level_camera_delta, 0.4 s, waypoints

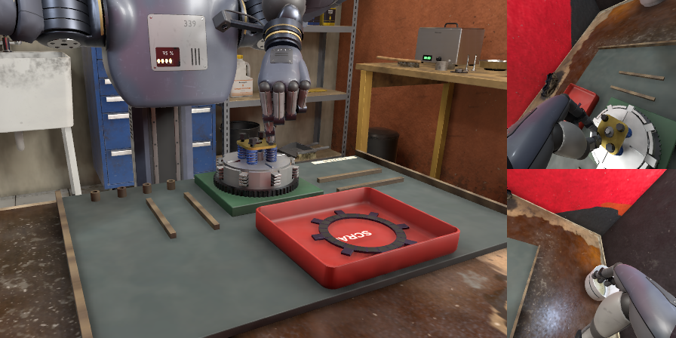R -341 -30 506, 0 100 0, 1 0 -100, 96, tips 15 -12 123, 21 106 124, 4 106 125, -13 107 122, -28 104 102. L 30 159 663, 1 100 0, 5 -1 100, 0, tips 16 -37 125, 16 -56 126, 7 -44 64, -10 -41 56, -22 -42 51. Camera 268, 1 31 95, 100 -2 0

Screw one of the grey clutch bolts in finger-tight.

R499501499 L501500498500562500500t501485495i502514495m500499499r500498499l500500499
